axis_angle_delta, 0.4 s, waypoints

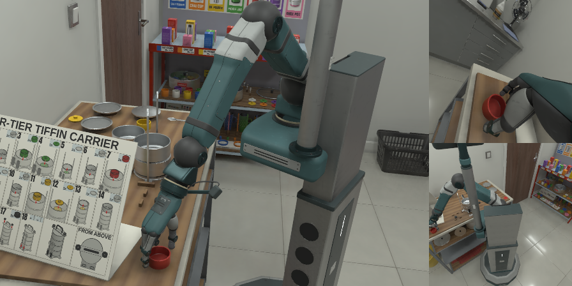R 72 612 938, 0 0 -100, 4 100 0, 46, tips 15 5 125, 15 88 126, 6 44 74. Base. Camera -460 1215 1620, 50 -74 -45, -81 -58 6

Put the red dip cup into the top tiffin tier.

gripper: 3.2; thumb: 0.0 0.9 0.0; index: 0.0 -1.1 0.0; middle: 0.0 0.0 0.0
base: 0.0 0.0 0.0
